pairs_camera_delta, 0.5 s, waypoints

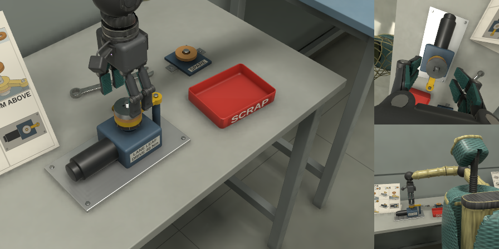R -119 -58 980, -2 70 72, -69 -53 49, 76. Camera 818, 2 -70 -71

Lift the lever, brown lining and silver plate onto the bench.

position x=-2 y=+30 z=+30 rotation rx=-0.5 ry=+0.0 rz=+0.0 grip=-6
